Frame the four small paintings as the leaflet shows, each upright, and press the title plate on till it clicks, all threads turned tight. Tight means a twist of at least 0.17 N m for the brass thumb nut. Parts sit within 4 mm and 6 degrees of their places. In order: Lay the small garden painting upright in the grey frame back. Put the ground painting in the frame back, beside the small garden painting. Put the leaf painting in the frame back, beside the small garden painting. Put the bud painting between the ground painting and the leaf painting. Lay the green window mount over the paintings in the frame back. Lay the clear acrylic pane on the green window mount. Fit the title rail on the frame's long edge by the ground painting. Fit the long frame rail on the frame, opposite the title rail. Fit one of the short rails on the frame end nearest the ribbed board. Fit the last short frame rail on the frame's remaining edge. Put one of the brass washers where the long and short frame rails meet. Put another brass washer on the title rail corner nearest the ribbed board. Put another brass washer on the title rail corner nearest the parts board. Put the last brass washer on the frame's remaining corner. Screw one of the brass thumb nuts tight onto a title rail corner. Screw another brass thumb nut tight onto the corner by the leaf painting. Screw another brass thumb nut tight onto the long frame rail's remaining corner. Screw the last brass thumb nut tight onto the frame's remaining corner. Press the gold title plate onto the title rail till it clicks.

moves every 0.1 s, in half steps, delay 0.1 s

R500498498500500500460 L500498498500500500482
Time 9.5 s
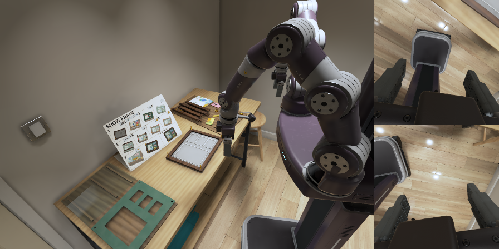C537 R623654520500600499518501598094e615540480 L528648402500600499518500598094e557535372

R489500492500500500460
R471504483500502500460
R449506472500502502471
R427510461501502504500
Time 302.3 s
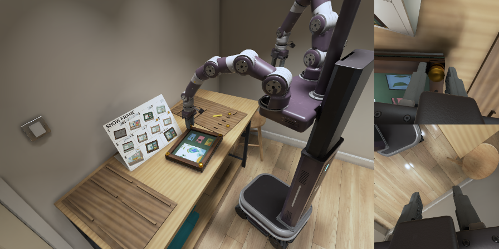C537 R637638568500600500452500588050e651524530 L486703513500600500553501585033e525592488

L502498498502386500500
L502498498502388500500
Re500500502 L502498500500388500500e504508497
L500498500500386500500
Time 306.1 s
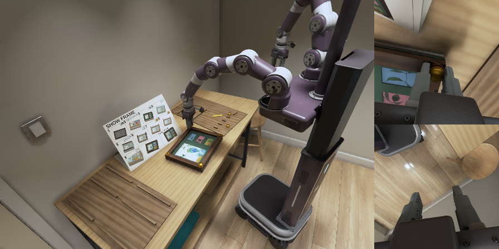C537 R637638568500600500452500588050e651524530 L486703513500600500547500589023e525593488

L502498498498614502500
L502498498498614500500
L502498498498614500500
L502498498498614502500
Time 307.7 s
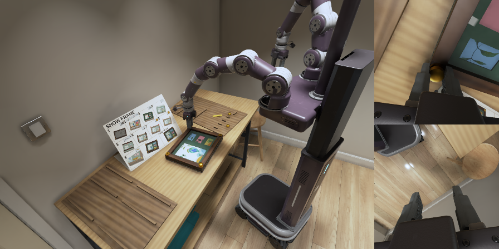C537 R637638568500600500452500588050e651524530 L486703513500600500469500405023e525593488

hold
L502498500500496500500
L502496500500476500500
L500496500500450500500
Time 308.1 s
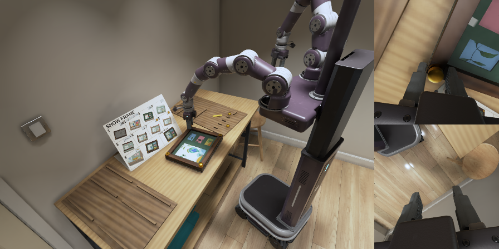C537 R637638567500600500452500588050e651524530 L486703512500600500473500404033e525593488

L500498500500420500500
L502498500500396500500
L502498500500388500500
L502498498500386500500
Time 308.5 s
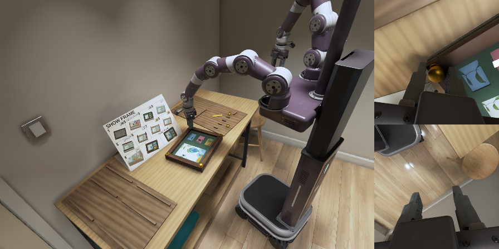C537 R637638568500600500452500588050e651524530 L486703513500600500537500407033e525593488

L502498498500386500500
L502498500500386500500
L502498500500386500500
Re498500500 L502498500502386500500e506506497
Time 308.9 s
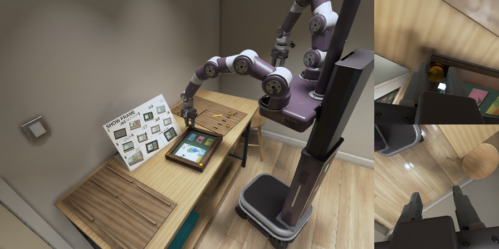C537 R637638568500600500452500588050e651524530 L486703513500600500595500470033e525593488

L502498498502386500500
L502498498500386500500
L502498498500386500500
L502498500500386500500
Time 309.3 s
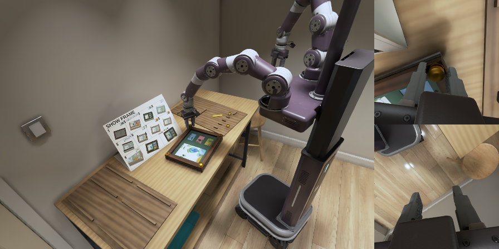C537 R637638567500600500452500588050e651524530 L486703513500600500584500554033e525593487

L502498500502386500500
L502498500502388500500
L502498498502388500500
L502498498500386500500
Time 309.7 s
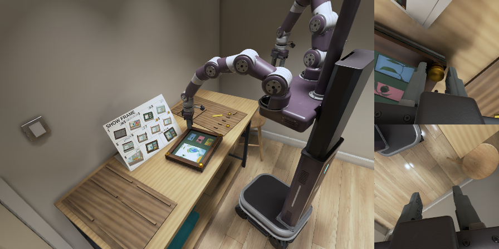C537 R637638568500600500452500588050e651524530 L486703513500600500512500599033e525593488

L502498498500386500500
L502498500502386500500
L502498500502386500500
L502498500502386500500
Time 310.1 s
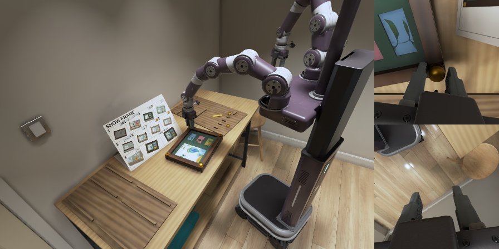C537 R637638568500600500452500588050e651524530 L486703513500600500431500573033e525593488

L502498500502386500500
L500498498500386500500
L500498498500386500500
L502498500500390500500
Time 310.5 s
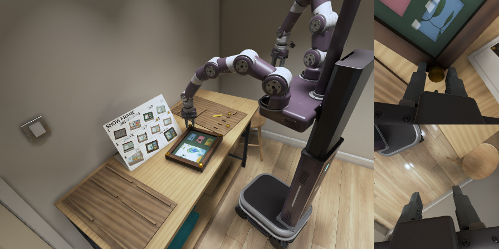C537 R637638568500600500452500588050e651524530 L486703513500600500400500493033e525593487

L502498500500406500500
L502498500500428500500
L502498498500460502500
hold
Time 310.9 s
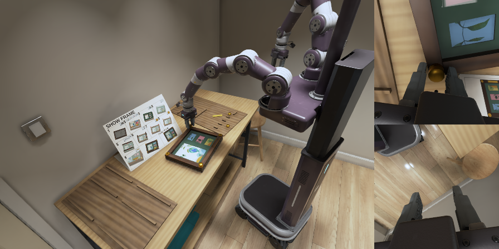C537 R637638568500600500452500588050e651524530 L486703513500600500424500435033e525593488

L502498500500498500500
hold
hold
L502498498500502500482
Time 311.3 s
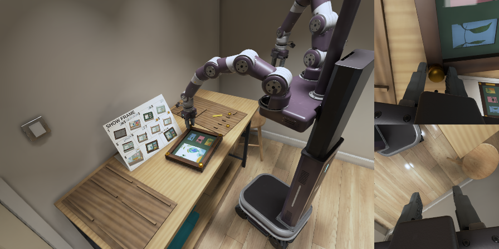C537 R637638568500600500452500588050e651524530 L486703513500600500426500433033e525593488

hold
hold
hold
L502498500500504500500
L502498500500524500500
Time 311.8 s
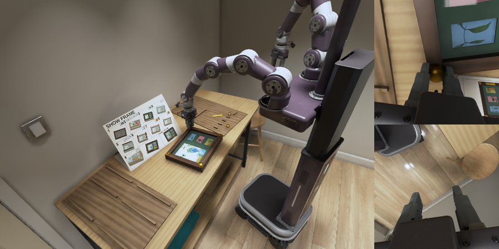C537 R637638568500600500452500588050e651524530 L486703513500600500425500434024e525593488

L502498500500550500500
L502498500500580500500
L502498500500602500500
L502498500500612500500
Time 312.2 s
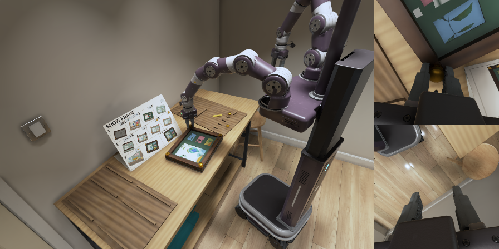C537 R636638567500600500452500588050e651524530 L486703513500600500406500465024e525593488

L502498500500614500500
L502498500500614500500
L502498500500614500500
L502498500500614502500
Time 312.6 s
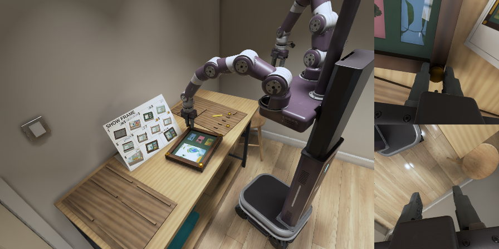C537 R636638567500600500452500588050e651524530 L486703513500600500419500559024e525593488

L502498500500614502500
L502498500498614500500
L504498497498614500500
L504498497500614500500
